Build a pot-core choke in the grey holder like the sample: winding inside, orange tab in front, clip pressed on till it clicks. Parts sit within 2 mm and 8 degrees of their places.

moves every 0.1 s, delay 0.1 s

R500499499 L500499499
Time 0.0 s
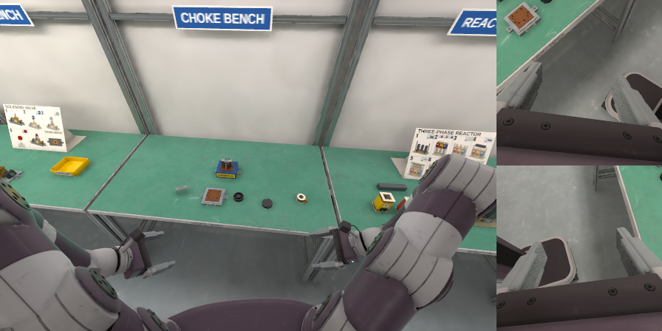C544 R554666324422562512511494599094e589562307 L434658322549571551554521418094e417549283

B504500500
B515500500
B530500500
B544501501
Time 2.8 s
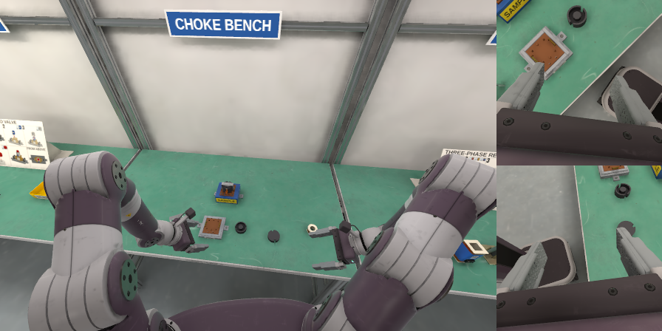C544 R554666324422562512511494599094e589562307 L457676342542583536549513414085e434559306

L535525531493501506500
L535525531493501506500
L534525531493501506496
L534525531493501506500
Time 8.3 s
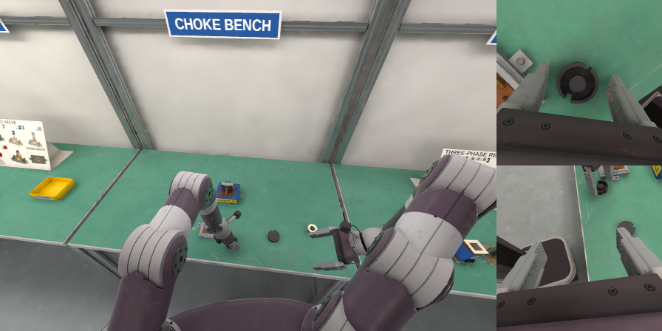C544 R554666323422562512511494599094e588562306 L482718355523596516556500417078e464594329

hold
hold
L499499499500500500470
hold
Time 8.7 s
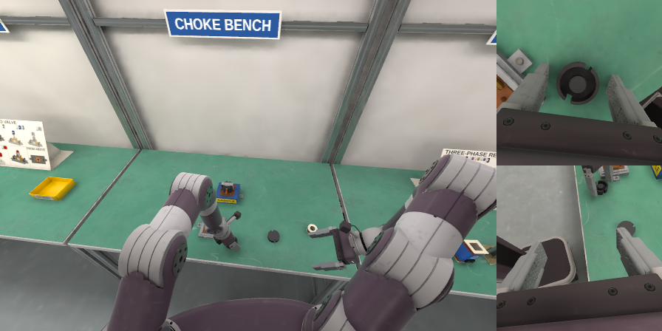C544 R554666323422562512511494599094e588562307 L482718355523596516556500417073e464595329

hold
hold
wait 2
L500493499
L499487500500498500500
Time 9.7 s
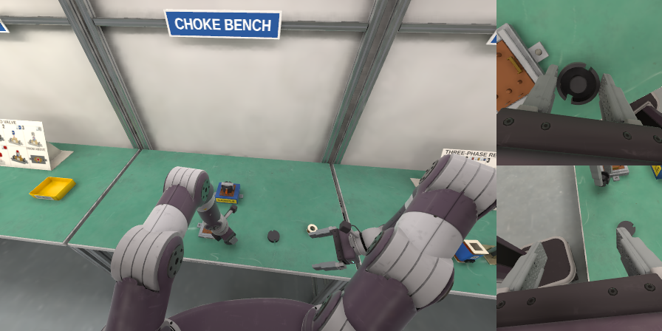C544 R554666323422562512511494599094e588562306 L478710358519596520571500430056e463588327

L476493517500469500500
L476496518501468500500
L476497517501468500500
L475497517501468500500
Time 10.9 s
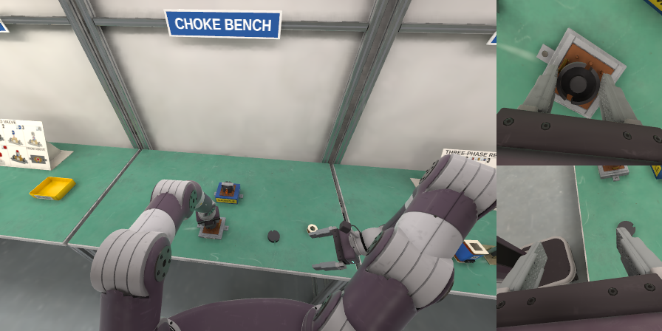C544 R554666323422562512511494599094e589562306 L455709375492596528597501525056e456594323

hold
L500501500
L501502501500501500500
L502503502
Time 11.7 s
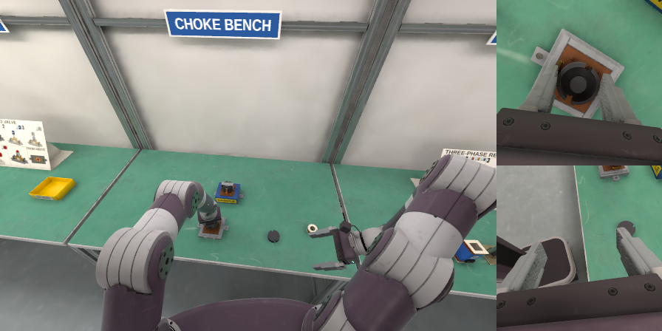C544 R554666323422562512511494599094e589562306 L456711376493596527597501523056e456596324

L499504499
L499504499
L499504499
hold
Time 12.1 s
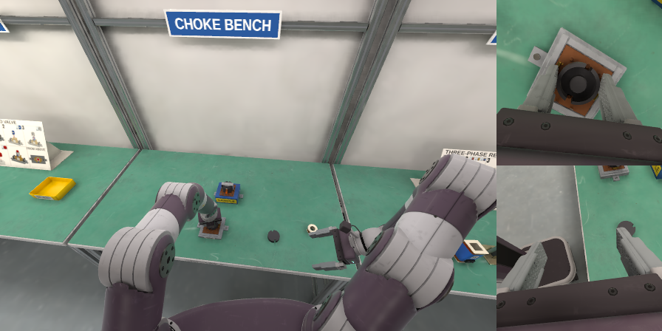C544 R554666323422562512511494599094e589562306 L456714376493596527597501523056e456598324

hold
L499500499500500500512
hold
L499500499
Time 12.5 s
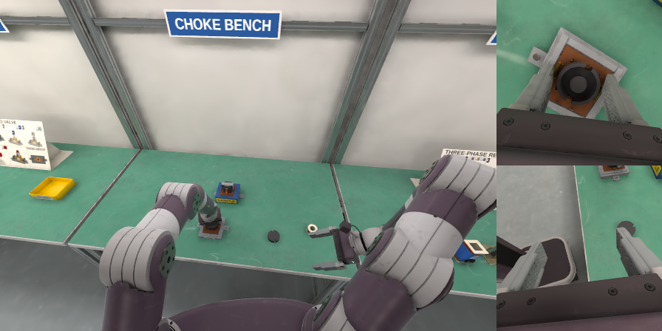C544 R554666323422562512511494599094e589562306 L456714376492596527597501523068e456598325

hold
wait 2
R503507510500500498497 L500491499
R507516522499500495492 L499482499
R511523531498500492500 L498473499501497500500
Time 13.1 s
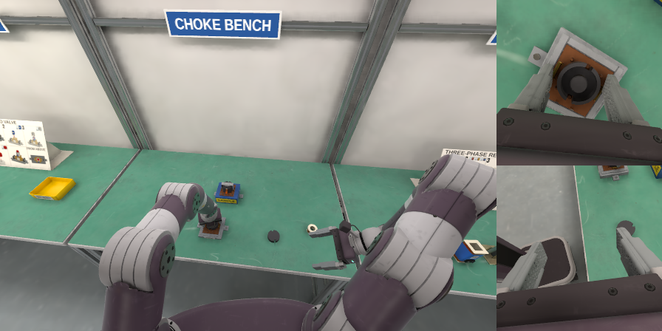C544 R554667325423562512511494599093e589563308 L456713376492596528597501523068e457598324

R512527536498500490496 L494467498501494500503
R514529539498499489500 L485460497502490500500
R514529539498499488495 L474458495502487500500
R515529540499500486500 L461467493503485501500
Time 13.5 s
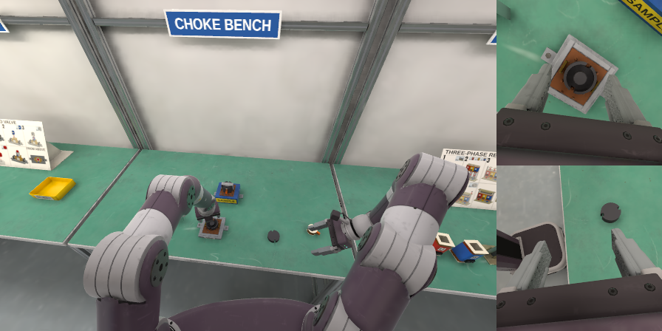C544 R559678339431572508509497600082e586571317 L453700376490595529595501531071e455586320

R514529540499500486496 L451480491503484502504
R514530540498500487500 L444491490503483502500
R514529539498500488496 L443496490503483502500
R514528536499501489500 L443499490503483502500
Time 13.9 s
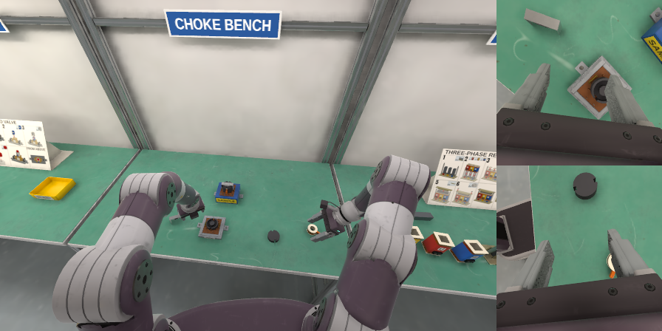C544 R566691356445583504507499600073e582580327 L435690373482594530586500551075e447580314

R512526531500501490500 L444500490503484503503
R508522522500500493500 L447500490503486503500
R505518514500500495500 L452502491502488503500
R503510507 L463506492501491502500
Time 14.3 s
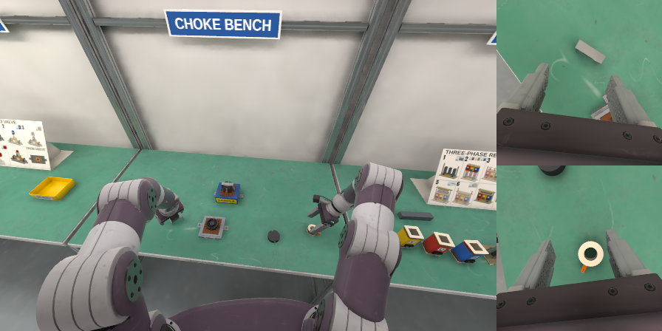C544 R571702368455589502506501600069e579592333 L413690369473592529573499568078e438582310

R501503502501500498497 L474509494501494502500
R500499500501500499497 L486505497501497501500
R500499499 L495501498
hold
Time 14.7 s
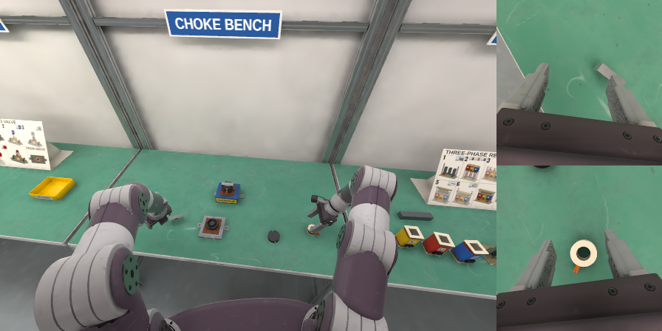C544 R572705371458591503506500600066e579595334 L402693367469591528566500575078e433585310

hold
hold
hold
hold
hold
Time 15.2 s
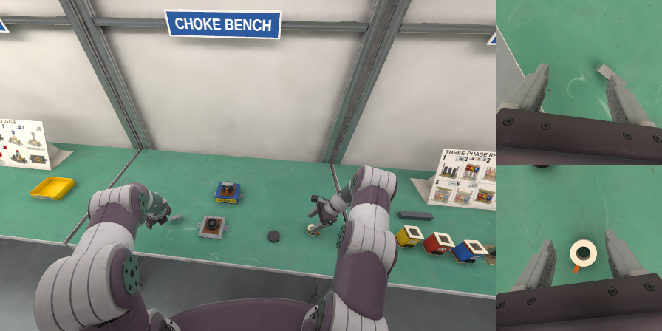C544 R572705371458591503506500600066e579595334 L402693367469591528566500575078e433585310

R499498498
hold
hold
hold
R505506499500497500500
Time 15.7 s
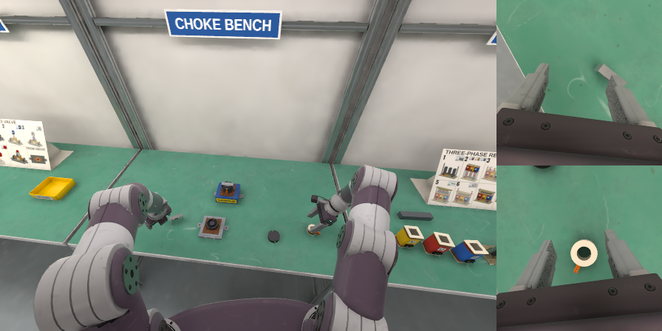C544 R572705370458591503506500600066e578594334 L402693367469591528566500575078e433586310

R509513499500493500500
R509517499500492500500
R505517499500493500500
R502518499500495500500
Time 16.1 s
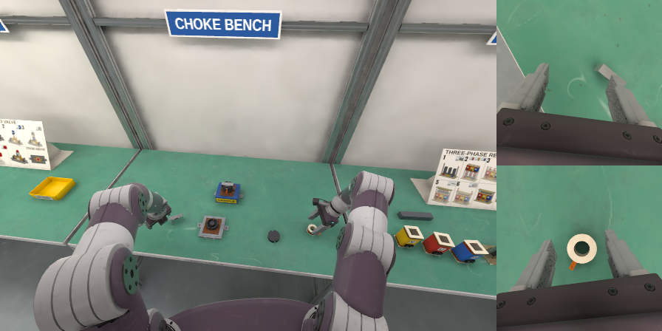C544 R575710370458591499498500600066e580600334 L402693367469591528566500575078e433586310

R500517499
R499511499
hold
hold
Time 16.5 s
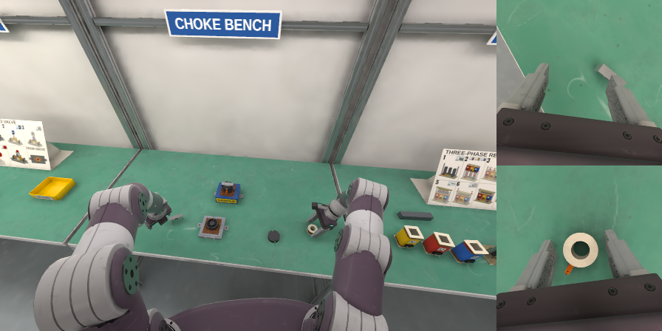C544 R575716370457590497494501600066e580608335 L402693367469591528566500575078e433586310

hold
R500499499500500499471
hold
hold
hold
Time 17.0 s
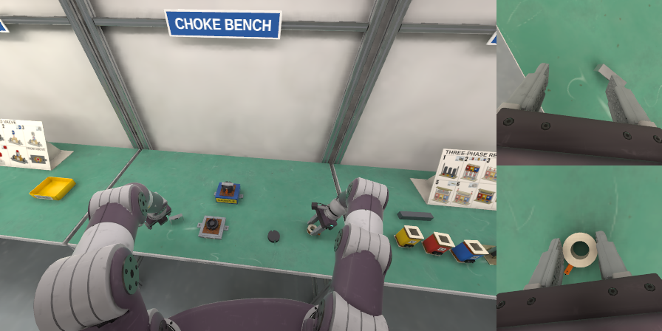C544 R575716370458591497494501600044e580607335 L402693367469591528566500575078e433586310

hold
R500499499501500500492
hold
hold
R499493499
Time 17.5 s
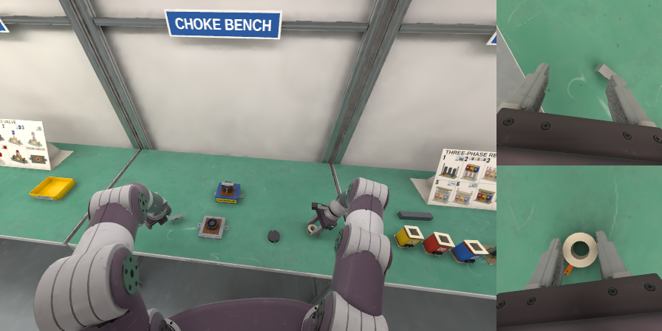C544 R575716370458591498494500600044e580607335 L402693367469591528566500575078e433586310

R498486499500501500500
R494476499500503500500
R486469500500505500500
R470471500500508500500
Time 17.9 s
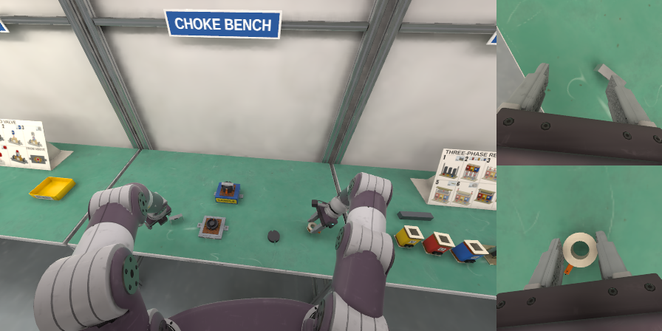C544 R573710370458591499497500600044e579602334 L402693367469591528566500575078e433586310

R455478500500510501500
R446487501500512501500
R444494502500513501500
R444498501500513500500
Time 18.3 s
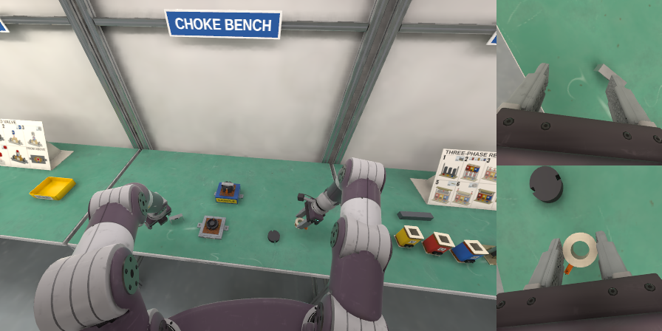C544 R555702371459591506513499599044e570589336 L402693367469591528566500575078e433586310

R444499501500514500500
R444499501500514501500
R443499502500515501500
R443499502500516501500
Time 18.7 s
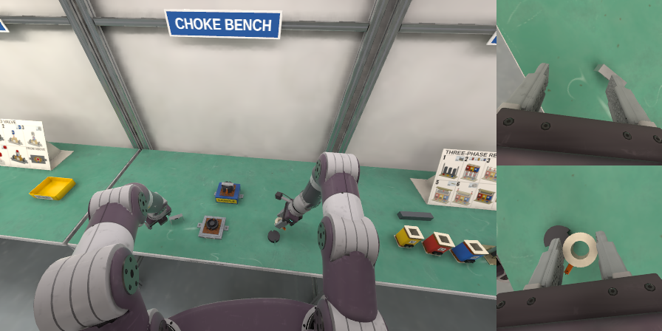C544 R532702372461591513532500595044e554585337 L402693367469591528566500575078e433586310

R444499501501516501500
R444499501501515501500
R444499502500515500500
R444498502500515500500
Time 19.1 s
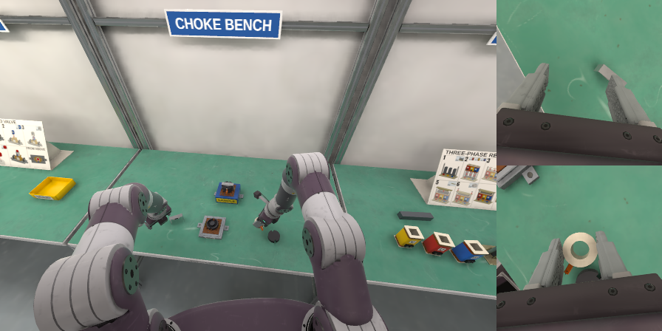C544 R509702373465591522552500585044e535584336 L402693367469591528566500575078e433586310

R444498502501515501500
R445498501501514501500
R444499502501514501500 L501499499
R443499502500514501500
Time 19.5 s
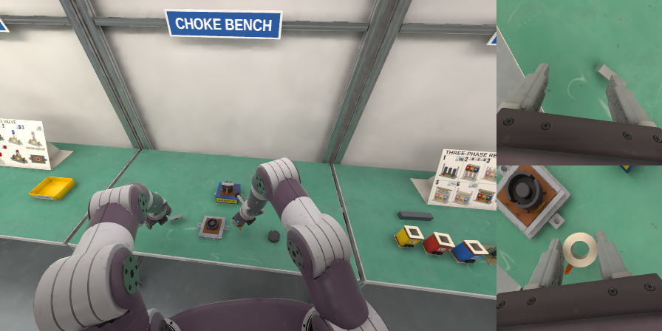C544 R486702375470591529569500572044e517586331 L402693367469591528566500575078e433586310

R445499501500512501500
R448500502501511500500
R454502502501509500500
R465506501500506501500
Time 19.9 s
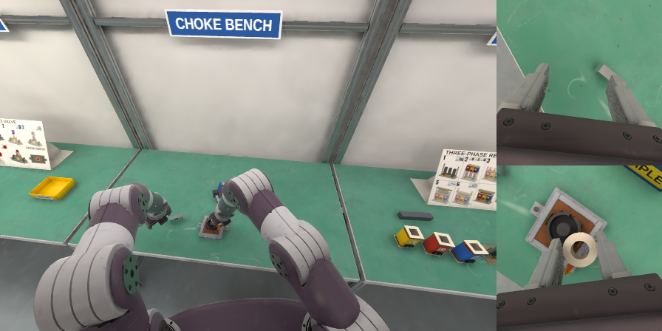C544 R464703375476591534581499559044e501590326 L402693367469591528566500575078e434586310

R478509501500504501500
R490506502
hold
R500498500
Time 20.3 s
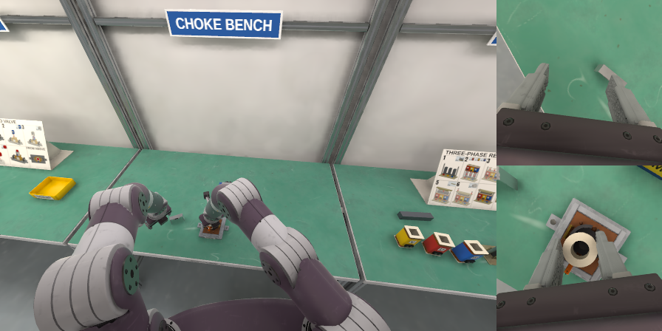C544 R456706376477591535584500555044e495596324 L402693367469591528566500575078e434586310

hold
hold
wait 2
R502499498
R503500498
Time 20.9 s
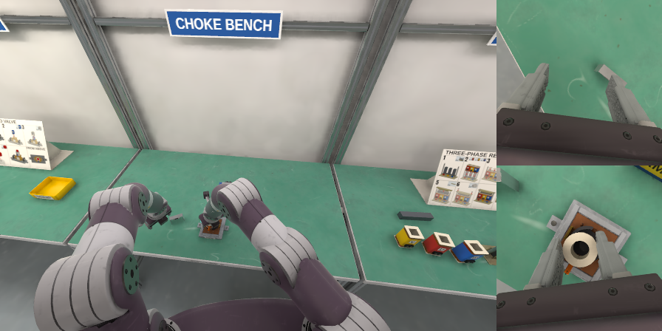C544 R456706376477591535584500555044e494596324 L402693367469591528566500575078e434586310

hold
hold
hold
R501499500
R502499502
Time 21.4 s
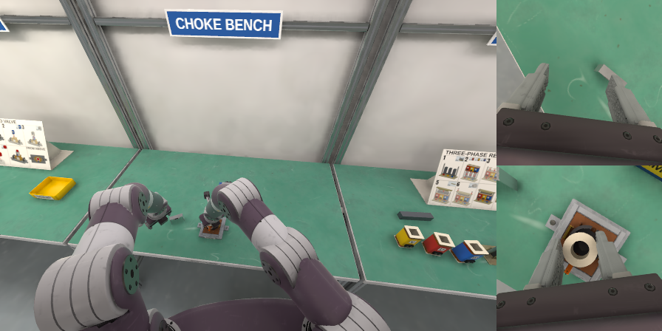C544 R456706376477591535584500555044e495596324 L402693367469591528566500575078e434586310

R503499503
R504500503
R503502502
R502503500
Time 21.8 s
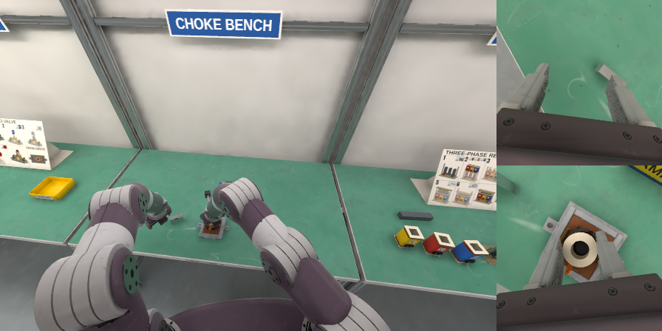C544 R457707378477591535584500555044e495597325 L402693367469591528566500575078e434586310

R501504499
R501505499
R501505499
R501504499
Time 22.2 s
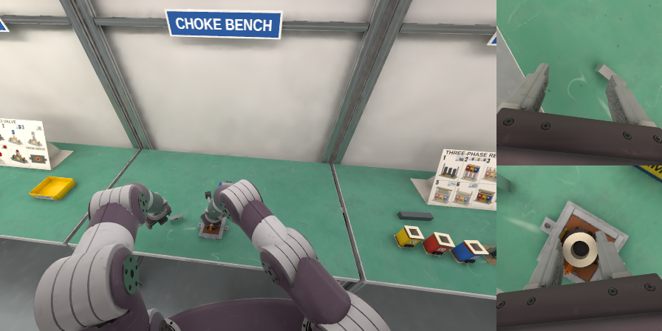C544 R457709378477591535584500555044e495599325 L402693367469591528566500575078e434586310

R501503498
hold
hold
R501500498500499500513
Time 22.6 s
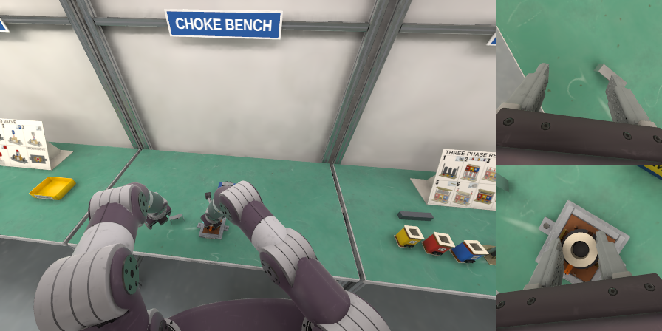C544 R457710378477591535584500555044e495601325 L402693367469591528566500575078e434586310

hold
hold
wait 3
R501489499
R503481498500500500503
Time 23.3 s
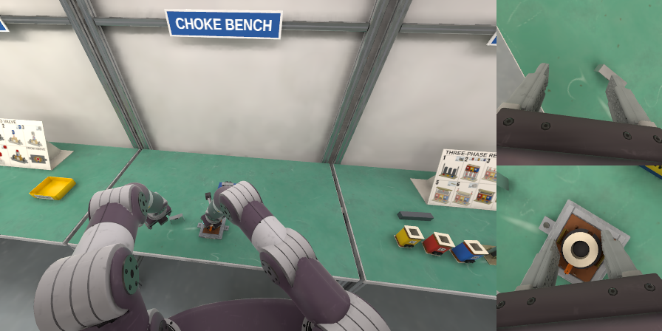C544 R457711378477591535583500556057e495601325 L402693367469591528566500575078e434586310

R511481497500501500500
R519487495
R523491494
R524495493
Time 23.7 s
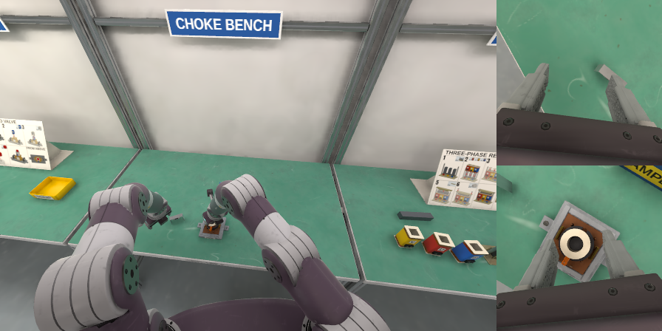C544 R461704378477591535583500555060e497594325 L402693367469591528566500575078e434586310

R525498492501501500500
R526500491501502500503
R528499491501502500505
R538501487500501499500
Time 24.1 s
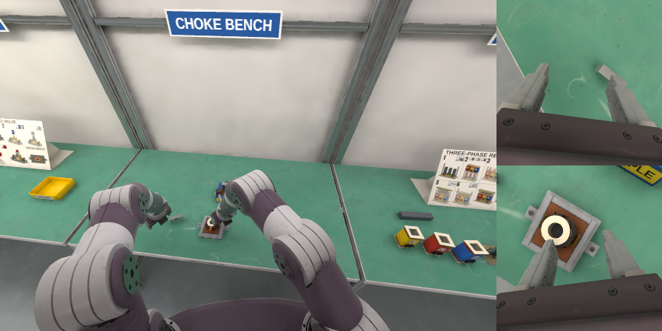C544 R470702376477591535584501554063e504591324 L402693367469591528566500575078e434586310

R548502487499501499503
R555503487499502499500
R555503487499502500503
R555502487500502500500
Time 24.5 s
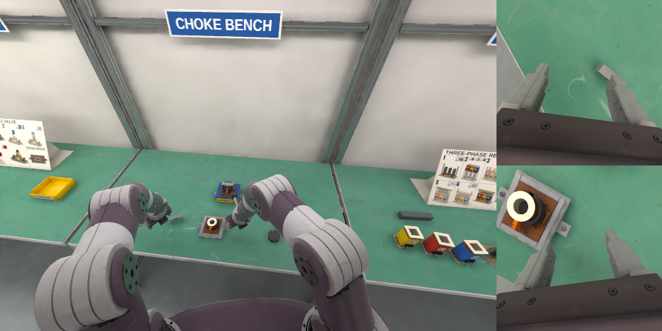C544 R487702372478591536585500553068e516589320 L402693367469591528566500575078e433586310

R555501487500502499503
R554501487499502499500
R554502487499502499503
R550504488499502499500
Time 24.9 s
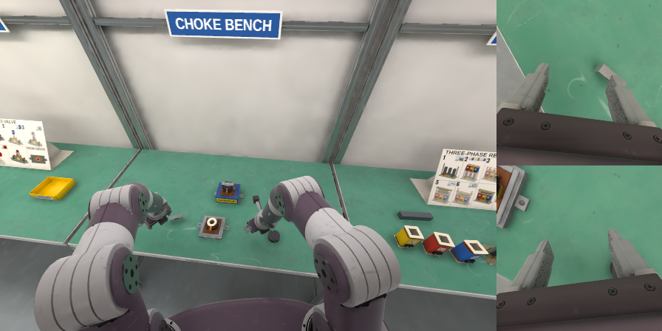C544 R509703367478591536586500550074e529587318 L402693367469591528566500575078e433586310

R545506490
R534508492500501500500
R523510494500501500500
R513508497
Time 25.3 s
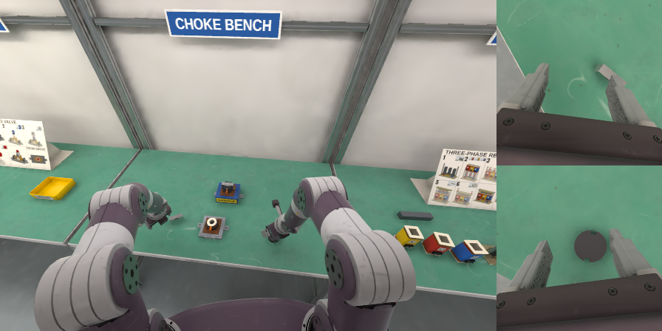C544 R527705363479591536587501549077e541587318 L402693367469591528566500575078e433586310

R505503498500501499500
hold
hold
hold
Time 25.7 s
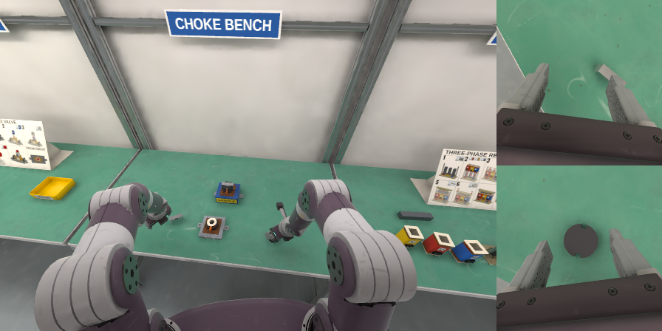C544 R531707363480591537588500548077e543589318 L402693367469591528566500575078e433586310

hold
R500499500
R499499501
hold
hold
